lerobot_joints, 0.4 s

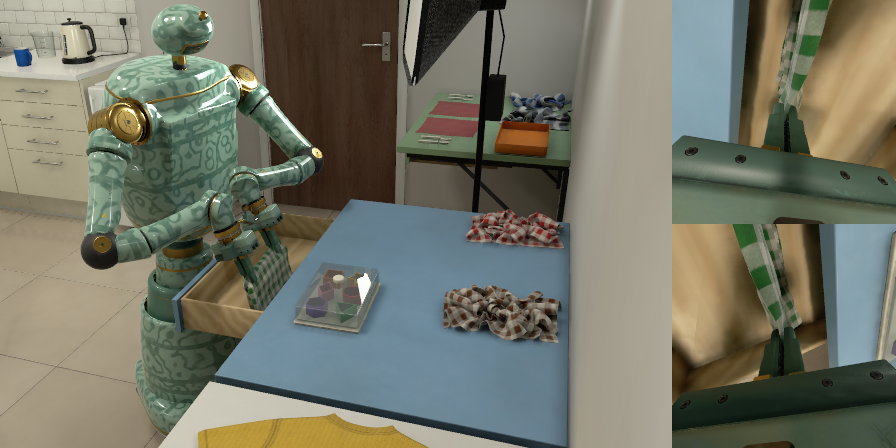R joints 31 41 -57 129 57 -106 -3, 387 -154 793, 37 9 -92, 90 20 38, 3. L joints 54 13 -90 116 73 -135 67, 349 12 793, 39 8 -92, -90 -20 -40, 3. Torso joints 301. Base. Camera 1338 -1298 1638, -47 77 -43, 86 51 -2
{"right_j1.pos": 30.6, "right_j2.pos": 41.4, "right_j3.pos": -57.5, "right_j4.pos": 128.7, "right_j5.pos": 56.5, "right_j6.pos": -105.9, "right_j7.pos": -3.0, "right_grip.pos": 3, "left_j1.pos": 53.9, "left_j2.pos": 12.9, "left_j3.pos": -90.5, "left_j4.pos": 115.8, "left_j5.pos": 73.3, "left_j6.pos": -135.0, "left_j7.pos": 67.4, "left_grip.pos": 3, "t1.pos": 301.1, "forward.pos": 0.0, "left.pos": 0.0, "turn_left.pos": 0.0}

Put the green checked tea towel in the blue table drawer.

{"right_j1.pos": 28.1, "right_j2.pos": 42.6, "right_j3.pos": -58.7, "right_j4.pos": 129.1, "right_j5.pos": 56.5, "right_j6.pos": -105.6, "right_j7.pos": -2.3, "right_grip.pos": 3, "left_j1.pos": 51.4, "left_j2.pos": 12.4, "left_j3.pos": -91.6, "left_j4.pos": 115.2, "left_j5.pos": 72.2, "left_j6.pos": -132.2, "left_j7.pos": 66.9, "left_grip.pos": 0, "t1.pos": 301.1, "forward.pos": 0.1, "left.pos": 0.0, "turn_left.pos": 0.0}
